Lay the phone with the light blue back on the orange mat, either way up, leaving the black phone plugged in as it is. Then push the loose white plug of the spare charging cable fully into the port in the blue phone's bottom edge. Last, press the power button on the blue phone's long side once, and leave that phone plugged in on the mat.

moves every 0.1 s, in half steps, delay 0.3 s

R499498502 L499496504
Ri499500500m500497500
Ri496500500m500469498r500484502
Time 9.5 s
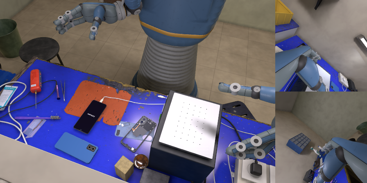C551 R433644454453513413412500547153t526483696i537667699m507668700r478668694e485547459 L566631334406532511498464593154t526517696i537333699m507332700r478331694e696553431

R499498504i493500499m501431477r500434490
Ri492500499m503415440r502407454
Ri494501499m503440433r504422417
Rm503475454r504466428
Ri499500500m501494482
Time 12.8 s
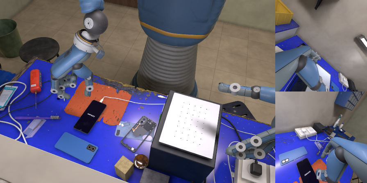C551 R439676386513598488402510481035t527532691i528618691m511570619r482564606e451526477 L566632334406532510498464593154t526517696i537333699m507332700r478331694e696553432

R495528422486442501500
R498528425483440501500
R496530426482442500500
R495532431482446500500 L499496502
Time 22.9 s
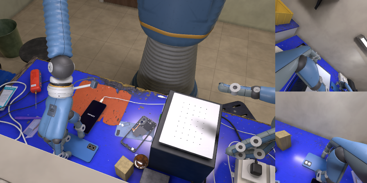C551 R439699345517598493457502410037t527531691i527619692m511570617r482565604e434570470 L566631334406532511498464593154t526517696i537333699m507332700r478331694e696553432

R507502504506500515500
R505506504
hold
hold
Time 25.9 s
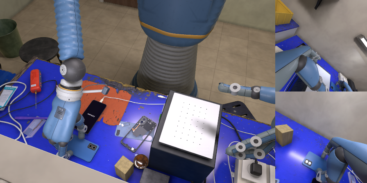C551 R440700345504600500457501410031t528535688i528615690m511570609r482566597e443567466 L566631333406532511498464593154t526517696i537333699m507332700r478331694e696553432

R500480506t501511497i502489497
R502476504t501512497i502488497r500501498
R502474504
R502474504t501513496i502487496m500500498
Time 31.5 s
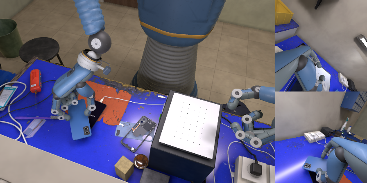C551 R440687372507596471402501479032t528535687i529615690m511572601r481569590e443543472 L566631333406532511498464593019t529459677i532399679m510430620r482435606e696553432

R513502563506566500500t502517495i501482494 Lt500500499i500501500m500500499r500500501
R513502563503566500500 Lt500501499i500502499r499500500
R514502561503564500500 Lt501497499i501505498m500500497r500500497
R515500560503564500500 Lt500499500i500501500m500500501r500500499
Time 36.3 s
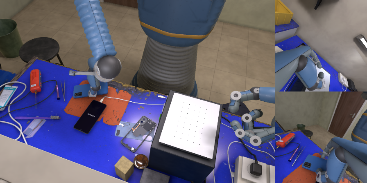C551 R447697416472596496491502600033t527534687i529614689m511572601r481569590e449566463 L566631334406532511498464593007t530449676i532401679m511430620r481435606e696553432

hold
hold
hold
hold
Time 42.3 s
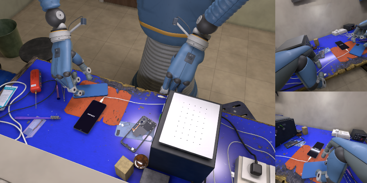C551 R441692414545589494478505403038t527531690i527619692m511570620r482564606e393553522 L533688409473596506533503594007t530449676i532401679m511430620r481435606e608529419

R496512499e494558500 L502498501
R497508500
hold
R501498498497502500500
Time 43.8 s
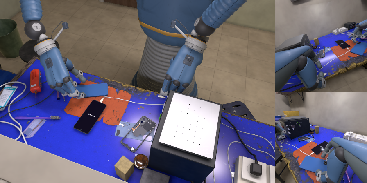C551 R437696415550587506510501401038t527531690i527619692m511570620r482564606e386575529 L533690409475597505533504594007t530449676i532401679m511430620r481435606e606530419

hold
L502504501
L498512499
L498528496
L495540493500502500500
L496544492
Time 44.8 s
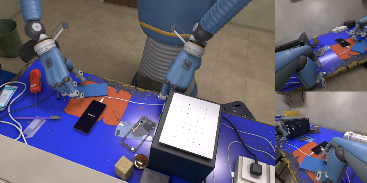C551 R437696415550587506510501400038t527531690i527619692m511570620r482564606e386575529 L532697407475597506534503594007t530449676i532401679m511430620r481435606e604536417

L503516500
L502514501
L502508501
hold
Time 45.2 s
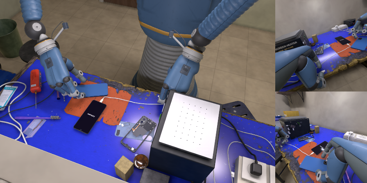C551 R437696415550587506510501400038t527531690i527619692m511570620r482564606e386575529 L531703407475597506534503594007t530449676i532401679m511430620r481435606e603543414

L503500503
hold
hold
hold
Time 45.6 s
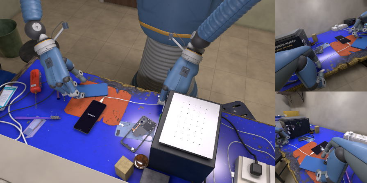C551 R437696415550587506510501400038t527531690i527619692m511570620r482564606e386575529 L531704407475597505534503594007t530449676i532401679m511430620r481435606e602544414

Lt500495500i500504500
Lt500494500i500505500
Li501505500
Lt500497500i501505500
Li501505500
Lt500497500i500505500
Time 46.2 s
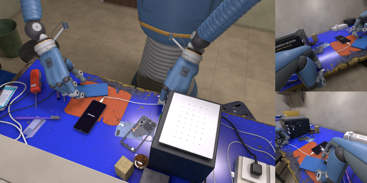C551 R437696415550587506510501400038t527531690i527619692m511570620r482564606e386575529 L531704407475597505534503594002t530445676i532404679m511430620r481435606e602544414

Lt500497500i500505500
Lt500496500i500505500
Lt500500499i500501499
Lt500498498i500503498m500500498r500500499
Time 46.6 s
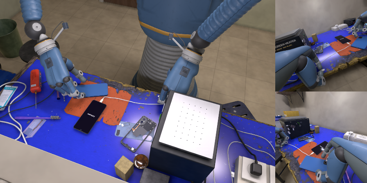C551 R437696415550587506510501400038t527531690i527619692m511570620r482564606e386575529 L531704407475597505534503594000t530442676i533410679m511430620r481435606e602544414

Lt501496497i501504497m500501495r500500495
Li501505498m500501495
Lt501495498m500500495r500500495
Lm500500495r500500495
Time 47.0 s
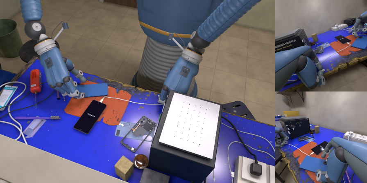C551 R437696415550587506510501400038t527531690i527619692m511570620r482564606e386575529 L531705407475597505534503594000t529441676i533411679m511430619r481435606e602544414

Lm500500495
Lm500500495r500499496
Lm500500495r500499496
Lm500500495r500499496
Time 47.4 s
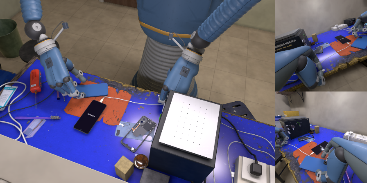C551 R437696415550587506510501400038t527531690i527619692m511570620r482564606e386575529 L531704407475597505534503594000t530441676i533412679m511431611r481435598e602544414

Lm500500495r500499496
L502496501
L502494501i501505497m500498497r500498498
L502490501
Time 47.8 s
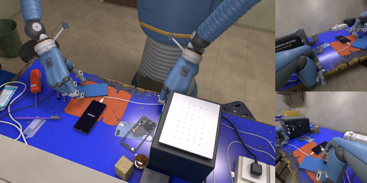C551 R437696415550587506510501400038t527531690i527619692m511570620r482564606e386575529 L531704407475597505534503594000t530441676i533412679m511430605r481434594e602544414

L502486501m500498499r500498498
L502482501
L503478500
L503478500
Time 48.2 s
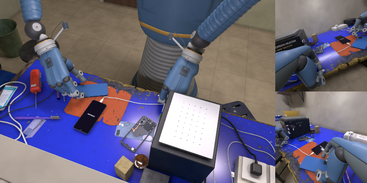C551 R437696415550587506510501400038t527531690i527619692m511570620r482564606e386575529 L531704407475597505534503594000t530441676i533412679m511429601r481432591e602544414

hold
hold
hold
hold
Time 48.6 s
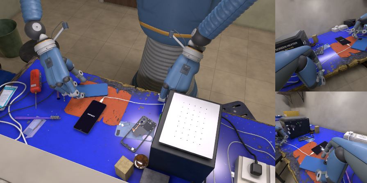C551 R437696415550587506510501400038t527531690i527619692m511570620r482564606e386575529 L531701407475597505534504594000t530441676i533412679m511428601r481431590e603541415

L495496503
L486494507
L471490512
L456488515
L438486518500498500500
L424486522500494497500
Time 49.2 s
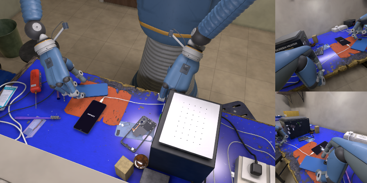C551 R437696415550587506510501400038t527531690i527619692m511570620r482564606e386575529 L530700407475597506534503594000t530441676i533412679m511428601r481431590e602540415

L413488523500492497500e401494540
L404490524498488496500e391494549
L399494525497484495500e382502557
L394498524498482493500e388516555
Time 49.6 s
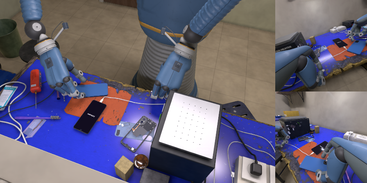C551 R437696415550587506510501400038t527531690i527619692m511570620r482564606e386575529 L521699410475597506533503595000t530441676i533412679m511428601r481431590e593539419

L391500524496480492500e411534538
L391500524498478493500e436556517
L398502522498480493500e454576498
L406502518497482495500e468584489
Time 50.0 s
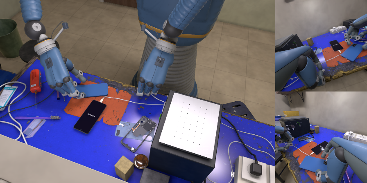C551 R437696415550587506510501400038t527531690i527619692m511570620r482564606e386575529 L504698413478597503524503597000t530441676i533412679m511428601r481431590e575538428

L420504514497484495500e477586484
L433506512498486496500e482584485
L447508508500490497500e483576489
L458510504498494499500e486568491
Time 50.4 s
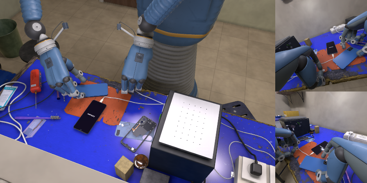C551 R437696415550587506510501400038t527531690i527619692m511570620r482564606e386574529 L487699416483599499512503599000t529441676i533412679m511428601r481431590e565547430

L470510501500496500500e490556494
L480508499e498550490
L487504500499498502500e501546490
L492502501e503540490
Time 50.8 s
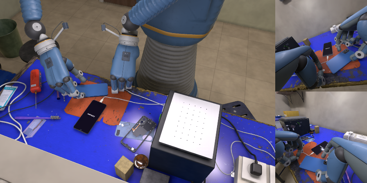C551 R437696415550587506510501400038t527531690i527619692m511570620r482564606e386574529 L476701418488599498505503600000t529441676i533412679m511428601r481431590e562559429

L497500500e505530491
hold
hold
hold
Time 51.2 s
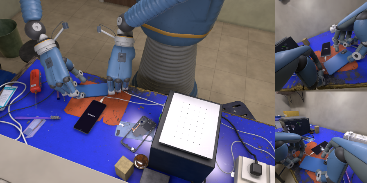C551 R437696415550587506510501400038t527531690i527619692m511570620r482564606e386574529 L473702418488599497503503600000t529441676i533412679m511428601r481431590e562565427

L500500503
L499500502
L497502503
L499500502
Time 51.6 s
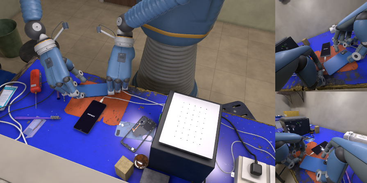C551 R437696415550587506510501400038t527531690i527619692m511570620r482564606e386574529 L473702417488599497503503600000t529441676i533412679m511428601r481431590e563566427

L499498502
L497496500
hold
L499498502
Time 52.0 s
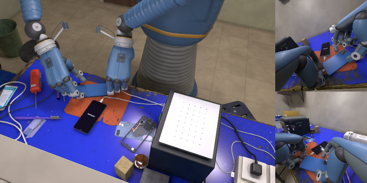C551 R437696415550587506510501400038t527531690i527619692m511570620r482564606e386574529 L472703418488599497503503600000t529441676i533412679m511428601r481431590e562567427

hold
hold
L503494500
hold
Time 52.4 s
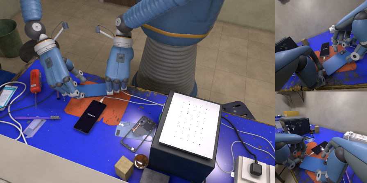C551 R437696415550587506510501400038t527531690i527619692m511570620r482564606e386574529 L471703418488599497503503600000t529441676i533412679m511428601r481431590e561567427

L502492501
hold
L502494501
L502494501
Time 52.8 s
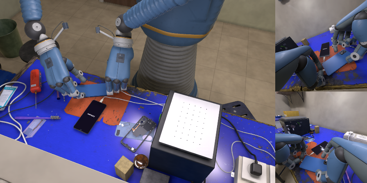C551 R437696415550587506510501400038t527531690i527619692m511570620r482564606e386574529 L471703417487599497503503600000t529441676i533412679m511428601r481431590e562567427

L500496500
L499496502
hold
L502498501
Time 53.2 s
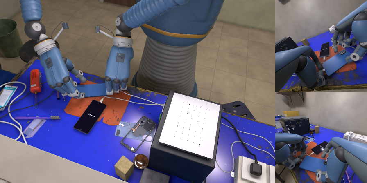C551 R437696415550587506510501400038t527531690i527619692m511570620r482564606e386574529 L471703417488599497503503600000t529441676i533412679m511428601r481431590e562567427

hold
hold
L504496498
hold
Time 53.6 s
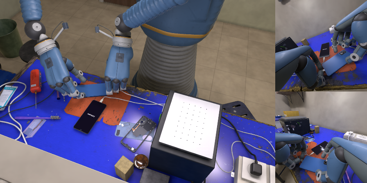C551 R437696415550587506510501400038t527531690i527619692m511570620r482564606e386574529 L471703417488599497503503600000t529441676i533412679m511428601r481431590e561567427

L501496498
hold
L500498500
L499498502
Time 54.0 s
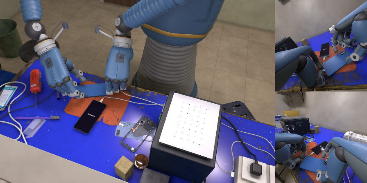C551 R437696415550587506510501400038t527531690i527619692m511570620r482564606e386574529 L471703417488599497503503600000t529441676i533412679m511428601r481431590e562567427

hold
L499498502
hold
hold
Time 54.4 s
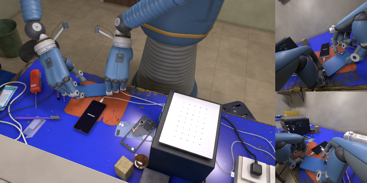C551 R437696415550587506510501400038t527531690i527619692m511570620r482564606e386574529 L471703417488599497503503600000t529441676i533412679m511428601r481431590e561567427

Lt502495498
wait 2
L502498501500496503500
L503498503500494506500
L503498503501490508500
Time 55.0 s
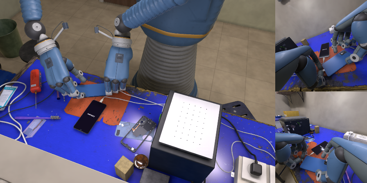C551 R437696415550587506510501400038t527531690i527619692m511570620r482564606e386574529 L470703417488599497503503600000t529441676i533412679m511428601r481431590e561567427

L505500504499488510500
L503500505499486510500
L503502505498486512500
L502500504499486510500
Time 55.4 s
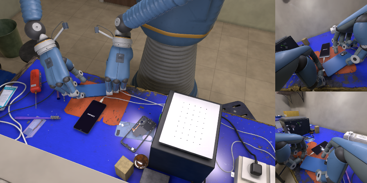C551 R437696415550587506510501400038t527531690i527619692m511570620r482564606e386574529 L470703417484599497500503600000t529441676i533412679m511428601r481431590e561568427

L502500504499490510500
hold
L503500503500496503500
hold
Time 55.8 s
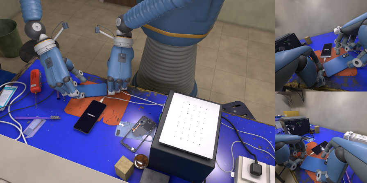C551 R437696415550587506510501400038t527531690i527619692m511570620r482564606e386574529 L470703418479598495491503600000t529441676i533412679m511428601r481431590e561569427

hold
hold
L504498501
hold
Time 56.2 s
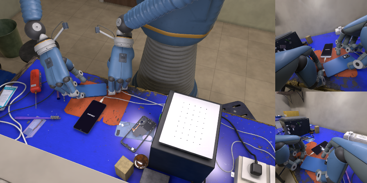C551 R437696415550587506510501400038t527531690i527619692m511570620r482564606e386574529 L470703418477597494489503599000t530441676i533412679m511428601r481431590e561570427

L506498502
L506498502
hold
hold
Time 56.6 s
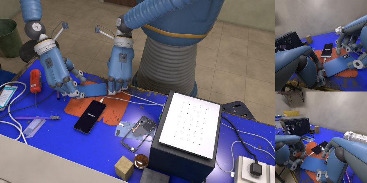C551 R437696415550587506510501400038t527531690i527619692m511570620r482564606e386574529 L470703418477597494489503599000t530441676i533412679m511428601r481431590e562570427

L504498501
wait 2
R502500501
R500506500500498500500
R497512500
R497516500500498500500
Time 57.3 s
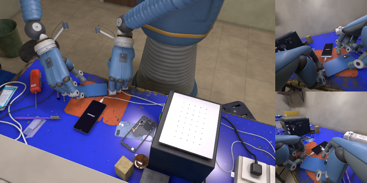C551 R437696415550587506510501400038t527531690i527619692m511570620r482564606e386574529 L470703418477597494489503599000t530441676i533412679m511428601r481431590e562570427

R500514500
R502512501
hold
R503502503
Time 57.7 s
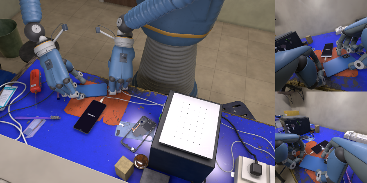C551 R437698415550586507511502401038t527531690i527619692m511570620r482564606e386576528 L470703418477597494489503599000t530441676i533412679m511428601r481431590e562570427

Ri500501500
R503502503502500501500
hold
hold
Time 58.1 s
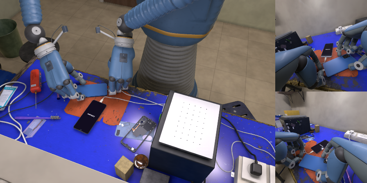C551 R437700414550586506511501401037t527531690i528618691m511570620r482564606e386578528 L470703418477597494489503599000t530441676i533412679m511428601r481431590e562570427

Rt500505499i500496499m500500499r500501499 Lt503491496i501507496m500500502r500501502
Rm500500497r500501497 Lt503486494i502512494
Rm500500496r500501497 Lt504483492i503514492m500500501
Rm500500496r500500497 Li503515492m500500499r500499500
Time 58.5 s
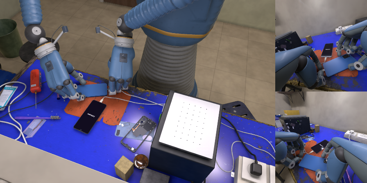C551 R437700414550587507511501401038t528531690i528619691m511570620r482564606e387578527 L470704418477597494489503599000t530441676i533412679m511428601r481431590e562570427

R502498504m500500497 Lr500499499
L502496501t503484493
R502496504r500500499 Lm500500499
hold
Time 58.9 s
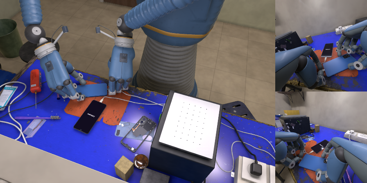C551 R437700414550587507511501401035t528532689i528618690m511570616r482565603e387578527 L471704418477597494489503599000t530441676i535412679m511428603r481432591e562570427

R503494503
Rt500502499i501496499
R503494503t500503499m500500499r500500499
Rt500503499i500496499m500500498
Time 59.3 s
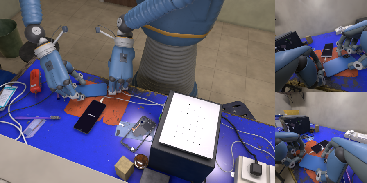C551 R437700414550587507511502401034t528534689i528617690m511570614r482565601e387577527 L471703418477597495489503599000t530441676i534412679m511428601r481431591e562570427

R503494503t500503499r500501498
R502494501t500504499i500496499m500500498
R502494501t501505498i501495498m500500498r500501498
Rt501506498i501494498
